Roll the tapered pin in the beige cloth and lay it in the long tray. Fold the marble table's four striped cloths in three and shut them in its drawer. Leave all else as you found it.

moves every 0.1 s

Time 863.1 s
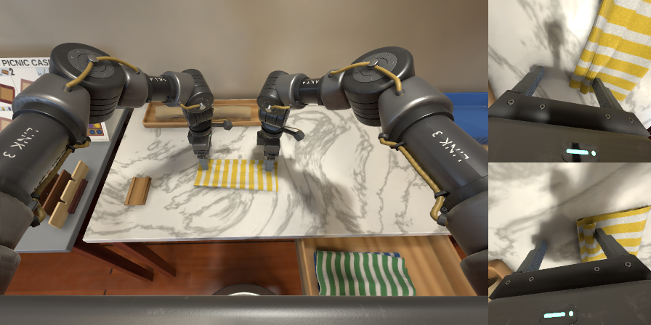C554 R521660371499600500498500400095e557558332 L466660372500600500498500400094e433556332 E500554

hold
hold
R500499502 L500499501
R500499503 L500498502
R500498503 L501498503
R500498503499501499500 L501498503
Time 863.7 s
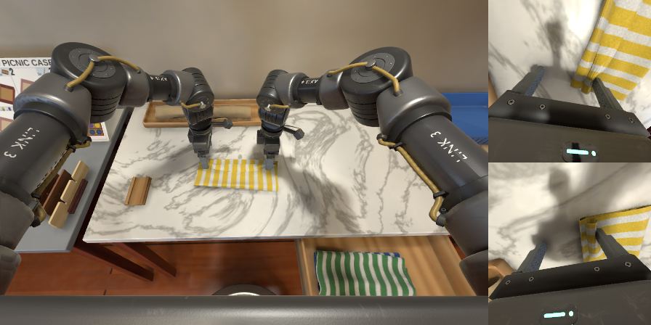C554 R521659372500600500498500400095e556558332 L467659373500600500498500400094e434556332 E500554

R500498504 L500498503
R500498503 L500498503
R500498503 L500498503
R500497503 L500497503
R500497503 L500497503
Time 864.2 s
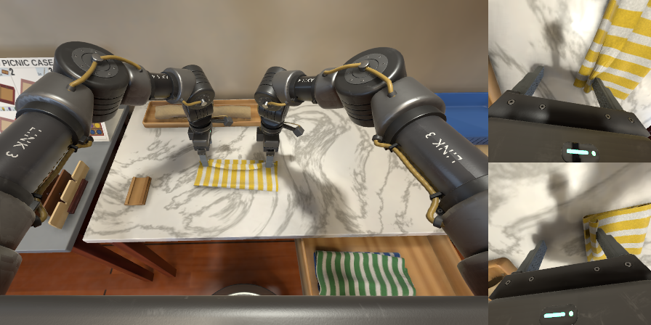C554 R521658374500600499498499400095e554558332 L466658375500600500498500400094e435556332 E500554

R500497503 L500497503
R500497503 L500498503
R500497504 L500498503
R500498504 L500498503
R499498503 L500497504
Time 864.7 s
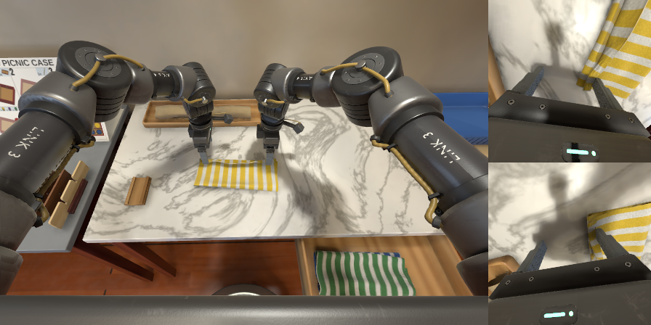C554 R521657376500600499498499400095e553557332 L467657377500600500498500400094e436556332 E500554

R499498503 L500497504e500503499
R500497504501500500496 L500497504501500500496e499505500
R501497504e499503499 L499497504e499502501
R500496504500500500491 L499497504500500500495
R500499503 L500498503
